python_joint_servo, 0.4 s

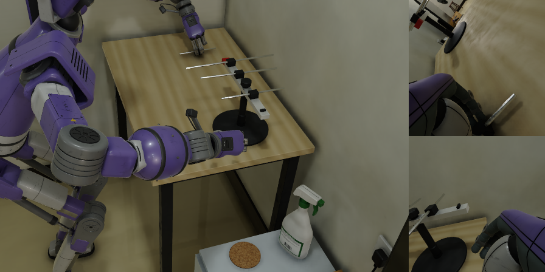R joints -27 106 43 112 134 -13 13, 534 -198 128, 0 77 -64, 100 1 0, 38, tips 15 21 125, 21 73 126, 4 73 125, -12 74 122. L joints 126 75 -112 71 140 -55 -109, 531 455 21, 29 8 -95, -23 97 1, 18, tips 15 -29 124, 24 -63 125, 7 -62 125, -10 -40 66. Torso joints 273. Base. Camera 324 -1202 997, 12 75 -65, 99 -11 5
right.servo_j([-0.478, 1.849, 0.756, 1.954, 2.339, -0.227, 0.229])
right.gripper.move(0.038)
right.move_thumb(0.015, 0.021, 0.125)
right.move_index(0.021, 0.073, 0.126)
right.move_middle(0.004, 0.073, 0.125)
right.move_ring(-0.012, 0.074, 0.122)
left.servo_j([2.204, 1.315, -1.963, 1.236, 2.452, -0.967, -1.909])
left.gripper.move(0.018)
left.move_thumb(0.015, -0.029, 0.124)
left.move_index(0.024, -0.063, 0.125)
left.move_middle(0.007, -0.062, 0.125)
left.move_ring(-0.010, -0.040, 0.066)
torso.move(0.273)
base.move(0.000, 0.000, 0.000)

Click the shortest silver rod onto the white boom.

right.gripper.move(0.037)
right.move_index(0.021, 0.074, 0.126)
left.servo_j([2.211, 1.317, -1.961, 1.239, 2.445, -0.972, -1.900])
left.gripper.move(0.000)
left.move_thumb(0.018, -0.055, 0.115)
left.move_index(0.022, -0.052, 0.121)
left.move_middle(0.006, -0.050, 0.120)
left.move_ring(-0.010, -0.040, 0.061)
